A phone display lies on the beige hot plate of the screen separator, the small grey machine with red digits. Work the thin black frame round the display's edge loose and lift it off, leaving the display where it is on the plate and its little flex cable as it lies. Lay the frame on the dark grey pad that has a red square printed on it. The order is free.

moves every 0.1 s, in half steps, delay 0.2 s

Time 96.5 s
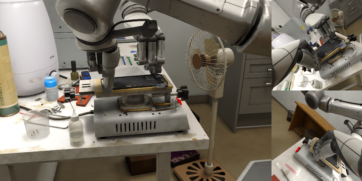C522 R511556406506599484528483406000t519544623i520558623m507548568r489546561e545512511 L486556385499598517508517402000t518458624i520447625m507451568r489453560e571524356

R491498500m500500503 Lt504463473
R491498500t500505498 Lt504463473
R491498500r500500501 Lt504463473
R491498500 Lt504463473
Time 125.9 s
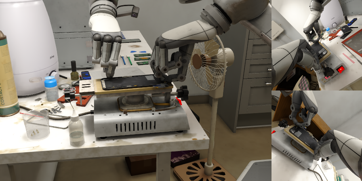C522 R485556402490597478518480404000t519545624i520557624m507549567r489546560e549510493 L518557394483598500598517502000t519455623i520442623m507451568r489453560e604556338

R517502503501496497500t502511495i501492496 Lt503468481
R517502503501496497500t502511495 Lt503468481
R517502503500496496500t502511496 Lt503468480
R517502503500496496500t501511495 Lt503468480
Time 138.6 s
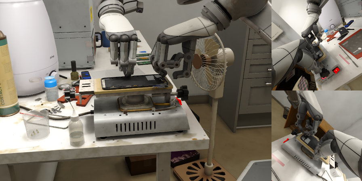C522 R495556404502598482527482405000t519546624i519558625m507549568r489547560e548511496 L519556398483598500598517501004t517464622i519436623m507453580r489457571e601557340

Rt503534477 L488500518
Rt503534477 L498502514
Rt503534477 L501504508
Rt503534477 L502504504
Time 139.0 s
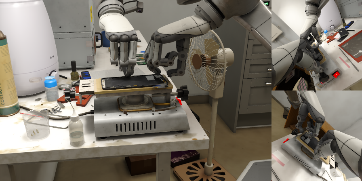C522 R495556404502598482527482405000t519546624i519558625m507549568r489547560e548511496 L516555401483599500599517501004t517464622i519435624m507453580r489457571e598556343

Rt503534477 L501502502
Rt503534477 L501500502
Rt503534477
Rt503534478
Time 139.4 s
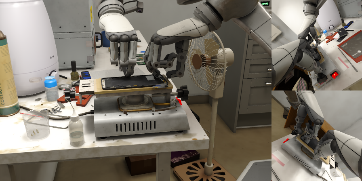C522 R495556404502598482527482405000t519546624i519558625m507549568r489547560e548511496 L516556402483598500598517501004t517464622i519435624m507453580r489457571e598557343

Rt503534478 Lt500499500
Rt503534478
Rt503534478
Rt503534478 L498500501
Rt503534478
Rt503534478 L496500500
Rt503534478 L496500500
Rt503534478 L496500500
Rt503534478 Lt500499500
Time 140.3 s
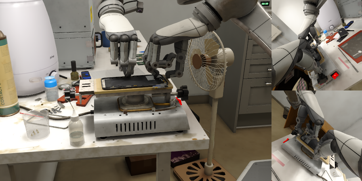C522 R495556404502598482527482405000t519546624i519558625m507549568r489547560e548511496 L515556402483599500599517501004t517464622i519435624m507453580r489457571e598557344

Rt503534478 L499500503
Rt503534478
Rt503534478 L501500502
Rt503534478
Rt503534478
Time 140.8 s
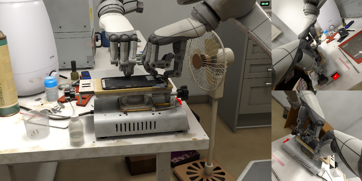C522 R495556404502598482527482405000t519546624i519558625m507549568r489547560e548511496 L515556402483599500599517501004t517464622i519435624m507453580r489457571e597557344

Rt503534478 L503500497
Rt503534478 L503498492
Rt503534478 L502498490
Rt503534478 L503498492
Rt503534478 L503498492
Rt503534478 L502498495
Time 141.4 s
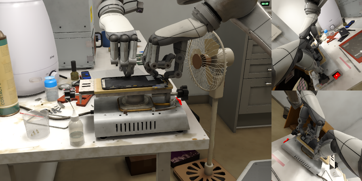C522 R495556404502598482527482405000t519546624i519558625m507549568r489547560e548511496 L515556400483598500598517501003t517463622i519435624m507453580r489457571e598557343

Rt503534478 Lt500501500
Rt503534478
Rt503534478
Rt503534478
Rt503534478 L502498499
Rt503534478 L503498497
Rt503534478 L504498494
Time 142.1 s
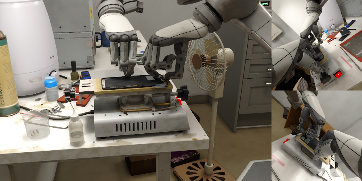C522 R495556404502598482527482405000t519546624i519558625m507549568r489547560e548511496 L515556399483598500598517501004t517464622i519435624m507453580r489457571e599556342

Rt503534478 L503498492
Rt503534478 L503496492
Rt503534478 L503496492
Rt503534478 L502496495
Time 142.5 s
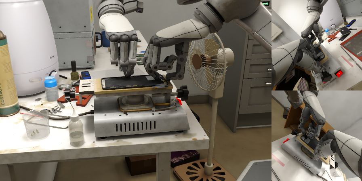C522 R495556404502598482527482405000t519546624i519558625m507549568r489547560e548511496 L515556397483598500598517501004t517464622i519435624m507453580r489457571e600556341

Rt503534478 L501498497
Rt502534478
Rt502534478
Rt502534478
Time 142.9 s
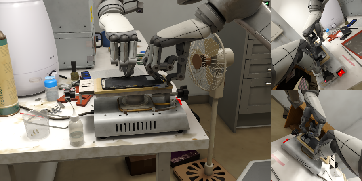C522 R495556404502598482527482405000t519546624i519558625m507549568r489547560e548511496 L516556396483598500598517501004t517464622i519435624m507453580r489457571e601556340

Rt502534478 L503498501
Rt502534478 L503498497
Rt502534478 L504496494
Rt502534478 L504496494
Rt502534478 L504498494
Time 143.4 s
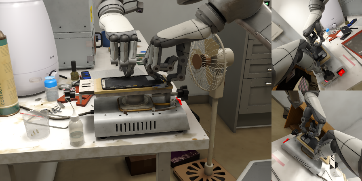C522 R495556404502598482527482405000t519546624i519558625m507549568r489547560e548511496 L516556395483598500598517501004t517464622i519435624m507453580r489457571e602556339

Rt502534478 L503498492
Rt502534478 L503496492
Rt502534478
Rt502534478
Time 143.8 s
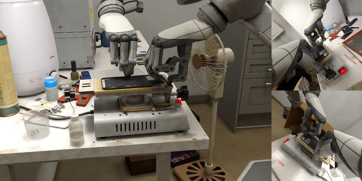C522 R495556404502598482527482405000t519546624i519558625m507549568r489547560e548511496 L516556393483598500598517501004t517464622i519435624m507453580r489457571e603556338

Rt502534478
Rt502534478
Rt502534478 L501500502
Rt502534478
Rt502534478 L501502502
Rt502534478
Rt502534478 L503500501
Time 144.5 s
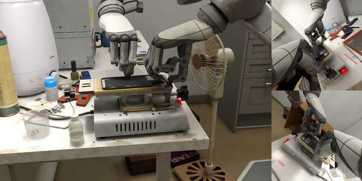C522 R495556404502598482527482405000t519546624i519558625m507549568r489547560e548511496 L516556393483598500598517501004t517464622i519435624m507453580r489457571e603556338

Rt502534478
Rt502534478i508468472
Rt502534478
Rt502534478
Rt502534478 L501500502
Rt502534478 Lt500500501
Rt502534478 L499500503
Rt502534478
Rt502534478 L498500501
Rt502534478
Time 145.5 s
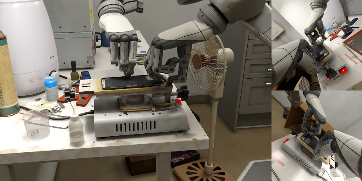C522 R495556404502598482527482405000t519546624i519558625m507549568r489547560e548511496 L516556393483598500598517501004t517464622i519435624m507453580r489457571e603556338

R504500500t502534478
Rt502534478
Rt502534478
Rt502534478 Lt500499500
Rt502534478
Rt502534478
Rt502534478 L498500501
Rt502534478
Rt502534478 Lt500498500
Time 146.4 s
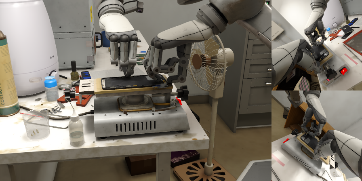C522 R495556404502598482527482405000t519546624i519558624m507549568r489547560e548511496 L516556393483599500599517501005t517465623i519435624m507453580r489457571e603556338

Rt502534478
Rt502534478
Rt501534478 Lt501497499
Rt501534478 L498502501
Rt501534478 L496500502
Rt501534478 L496500502t501496499
Rt501534478 L496500502
Rt501534478 L496500500
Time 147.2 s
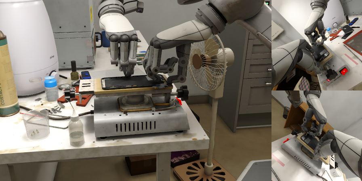C522 R495556404502598482527482405000t519546624i519558624m507549568r489547560e548511496 L515556393483599500599517501006t517466622i519435624m507453580r489457571e603556338

Rt501534478 Lt501494499
Rt501534478 Lt501493499
Rt501534478 Lt501492499
Rt501534478
Rt501534478 L497500503t502491498
Rt501534478 L496500506
Rt501534478 L495500509t502490498
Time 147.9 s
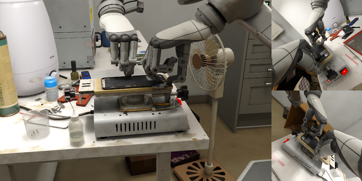C522 R496556404502598482527482405000t519546624i519558624m507549568r489547560e548511496 L515556393483599500599517501007t517467623i519435624m507453580r489457571e603555338

Rt501534478 L496500511
Rt501534478 L494500511t502489497
Rt501534478 L495500513t502488497
Rt501534478 Lt503487496
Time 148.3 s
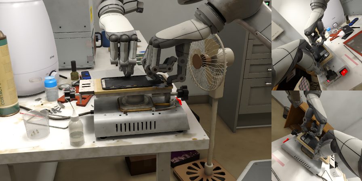C522 R495556404502598482527482405000t519546624i519558624m507549568r489547560e548511495 L515556393483599500599517501007t517467623i519435624m507453580r489457571e602555339

Rt501534478 L496502511t503486496
Rt501534478 Lt503485496
Rt501533478 Lt503484495
Rt501533478 Lt503483495
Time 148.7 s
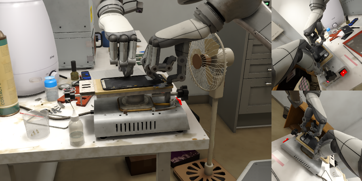C522 R495556404502598482527482405000t519546624i519558624m507549568r489547560e548511495 L515556394483599500599517501008t516468623i519435624m507453580r489457571e601555339

Rt501533478 L495500509t503482495
Rt501534478 L495500513
Rt501533478 L494500516t504481494
Rt501533478 L494500516t504480493
Rt501533478 L492500517t504479493
Rt501534478 L493500519t504478493
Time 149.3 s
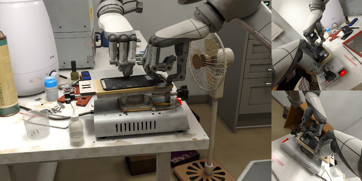C522 R495556404501598482527482405000t519546624i519558624m507549568r489547560e548511495 L515556395483599500599517501008t516468624i519435624m507453580r489457571e601555340

Rt501534478 L492502517t505477492
Rt505535477i507469475 L493502514
Rt505535477 Lt505476491
Rt505534477 Lt505475491
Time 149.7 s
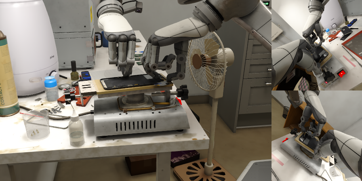C522 R494556404501598482526482405000t519546624i519558624m507549568r489547560e548511495 L515556396483599500599517501009t516469623i519435624m507453580r489457571e600555341

Rt505534477
Rt505534477 L492502510t505474490
Rt505534477 L491502515
Rt505534477 L490500518t505473490
Rt505534477 L490500518
Rt505535477 L490500518t506472490
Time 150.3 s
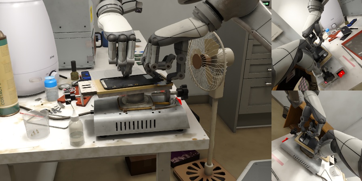C522 R494556404501598482526482405000t519546624i519558624m507549568r489547560e548511495 L515556397483599500599517501008t516468623i519435624m507453580r489457571e599556341

Rt505534477 L490500518
Rt505534477 L490502516
Rt505534477 L489502514
Rt505534477 Lt506472490
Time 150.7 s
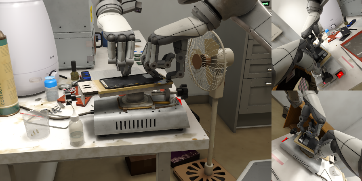C522 R494556404501598482526482405000t519546624i519558624m507549568r489547560e548511495 L515555398484599500599516501009t516469623i519435624m507453580r489457571e598556342

Rt505534477
Rt505534477
Rt505534477 L492502510
Rt505534477 L491500513
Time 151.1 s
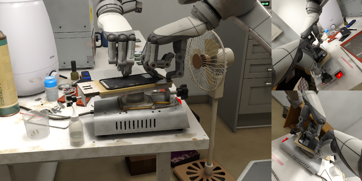C522 R494556404501598482526482405000t519546624i519558625m507549568r489547560e548511495 L514556399484599500599516501009t516469623i519435624m507453580r489457571e598556343

Rt505534477 L490500516
Rt505534477 L490500516t506472490
Rt505534477 L490502516
Rt505535477 L490502516
R515502500t505535477 L490502516
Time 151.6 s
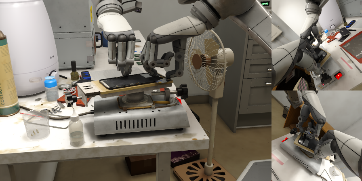C522 R494556404501598482527482405000t519546624i519558625m507549568r489547560e548511495 L514555400484599500599516501009t516469624i519435624m507453580r489457571e597556343

Rt505534477
Rt505534477
Rt505534477 Lt505478491
Rt505534477
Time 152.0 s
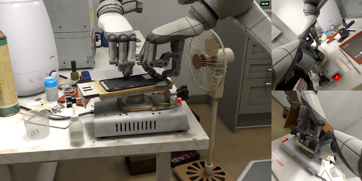C522 R495556404501598482527482405000t519547624i519559625m507549568r489547560e548511495 L514556401483599500599517501004t517464623i519435624m507453580r489457571e596556344

Rt505534477 Lt504479492
Rt505533477 L496496506
Rt505533477 Lt504480492
Rt505533477 L499498507
Rt505534477 L501498506t504481492
Rt505534477 L501496506t504483493
Rt505533477 L501494506t503485493
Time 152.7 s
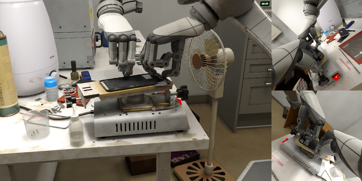C522 R495556404502598482527482405000t519547624i519559625m507549568r489547560e548511495 L514556402483599500599517501002t518462622i519435624m507453580r489457571e597556344

Rt505533477 L501494506t503486494
Rt505533477 L502494505t503488494
Rt505533477 L502492505
Rt505533477 L502492505t502491495
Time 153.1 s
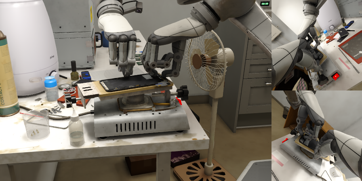C522 R495556404502598482527482405000t519547624i519559625m507549568r489547560e548511495 L515556402483599500599517501000t518459622i519435624m507453580r489457571e597557344

Rt505533477 Lt502492495
Rt505533477 Lt502494496
Rt505533477 L501490506t501495496
Rt505533477 Lt501496497
Rt505534477 Lt501497497
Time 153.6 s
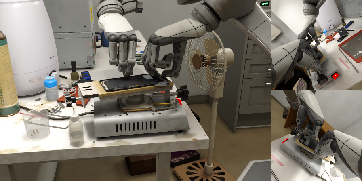C522 R495556404502598482527482405000t519547624i519559625m507549568r489547560e548511496 L515557402483599500599517501000t518458621i519435624m507453580r489457571e597557344

Rt505533477 L504490505t501498497
Rt505533477 L505490506t501499498
Rt505533477 L508490507t500500498i500499500
Rt505533477 L508488507t500500498
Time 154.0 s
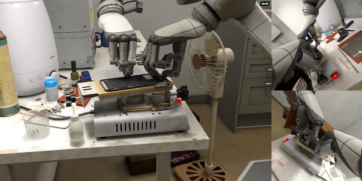C522 R495556404502598482527482405000t519547624i519559625m507549568r489547560e548511496 L515557402483599500599517501000t518459621i519435624m507453580r489457571e597557344

Rt505534477 L507486506t500503500
Rt505533477 L503488503t499505502e494490496
Rt505533477 L503486501t499505503i500501500
Rt505533477 L501486502
